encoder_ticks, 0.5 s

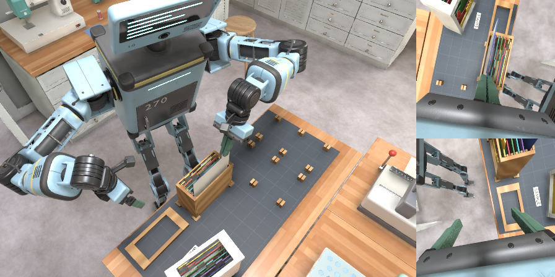R joints 85 64 -43 114 -73 106 -53, 398 -299 195, -9 32 -94, 97 26 -1, 110. L joints 124 26 -85 101 -76 78 0, 461 15 241, 9 -34 -94, -97 -24 -1, 1. Torso joints 463. Base. Camera 897 -333 1004, -52 34 -78, 55 83 0
3013,2771,1558,3341,1222,3256,1448,110,3459,2348,1078,3202,1188,2933,2053,1,463,0,0,2048

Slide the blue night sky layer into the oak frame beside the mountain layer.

3012,2771,1558,3340,1221,3256,1448,110,3392,2360,1023,3244,1107,2857,2068,0,463,0,0,2048
